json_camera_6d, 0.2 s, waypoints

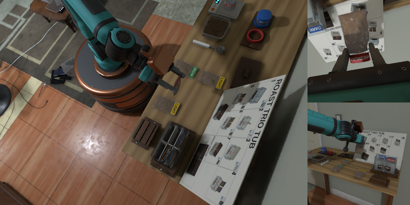R 81 -69 708, 85 51 14, 48 -85 21, 48. Camera 1640, -18 -35 -92
{"arm": {"position": [0.081, -0.069, 0.708], "rotation": [-0.228, 0.112, 0.967, 0.482, -0.850, 0.212], "gripper": 0.048}}

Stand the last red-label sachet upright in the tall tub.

{"arm": {"position": [0.068, 0.004, 0.682], "rotation": [-0.144, 0.173, 0.974, 0.484, -0.846, 0.222], "gripper": 0.048}}
